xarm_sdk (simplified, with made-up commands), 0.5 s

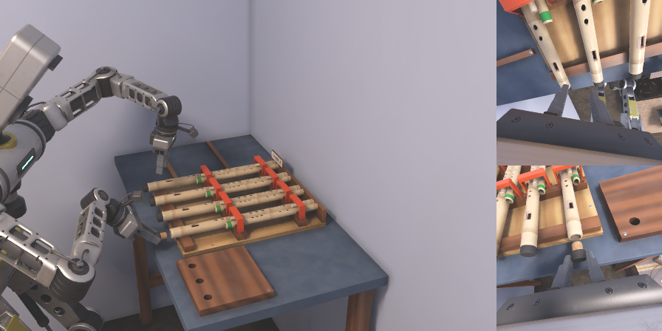R 414 55 52, 65 29 -70, 41 -91 0, 26. L 399 307 147, -17 2 -98, -10 -100 0, 40. Base. Camera 744 -1320 988, -4 89 -45, 100 4 0
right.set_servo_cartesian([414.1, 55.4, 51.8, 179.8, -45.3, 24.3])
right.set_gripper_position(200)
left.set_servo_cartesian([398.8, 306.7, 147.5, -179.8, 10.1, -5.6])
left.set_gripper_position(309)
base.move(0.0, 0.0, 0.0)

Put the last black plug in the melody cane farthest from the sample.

right.set_servo_cartesian([426.9, 61.3, 54.2, 179.5, -45.3, 24.6])
right.set_gripper_position(108)
left.set_servo_cartesian([398.8, 306.6, 147.5, -179.8, 10.1, -5.6])
base.move(0.2, 0.1, 0.0)
